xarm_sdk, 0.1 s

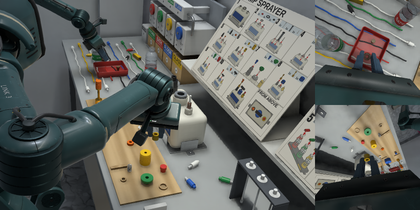R 399 -266 188, 24 44 -87, -88 47 0, 16. L 440 497 71, 48 11 -87, 21 -98 0, 21. Base. Camera 119 -933 689, 33 80 -50, 94 -35 7
right.set_servo_cartesian([398.8, -266.3, 188.2, -179.7, 29.7, -117.8])
right.set_gripper_position(124)
left.set_servo_cartesian([440.0, 496.6, 70.6, -179.8, -29.6, 12.1])
left.set_gripper_position(165)
base.move(0.0, 0.0, 0.0)

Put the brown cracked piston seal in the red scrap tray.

right.set_gripper_position(89)
left.set_servo_cartesian([440.1, 496.6, 70.9, -179.9, -29.6, 12.1])
left.set_gripper_position(119)
